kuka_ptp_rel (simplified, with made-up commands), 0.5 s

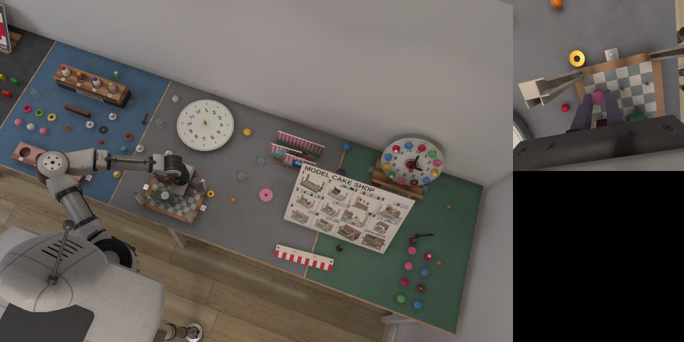R joints -62 99 106 128 -91 -63 -154, 611 -38 41, 0 -17 -99, -100 0 0, 21. Torso joints 651. Base. Camera 188 -402 1643, 34 9 -94, 34 -94 3

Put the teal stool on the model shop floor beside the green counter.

PTP_REL {A1 -0.48, A2 0.72, A3 -1.57, A4 0.41, A5 -1.46, A6 -0.80, A7 0.24}
GRIP(33.3)
